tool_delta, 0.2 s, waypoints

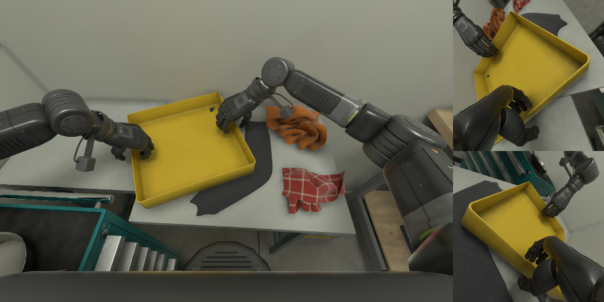R 26 488 424, -7 98 19, -94 0 -35, 40, tips 15 19 125, 21 74 125, 4 74 125, -12 75 122, -27 77 109. L -278 487 308, -36 93 8, -89 -31 -34, 40, tips 15 -19 124, 21 -74 125, 4 -74 125, -12 -75 122, -28 -77 109. Base. Head 0 55. Camera 532, 0 83 56, 100 0 0

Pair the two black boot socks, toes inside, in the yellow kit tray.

R500500501500500500499t500501499i500500500m500500500r500499500 L501499502500500500501t500500500i500500500m500500500r500500500l500500500 B500500500 E500500
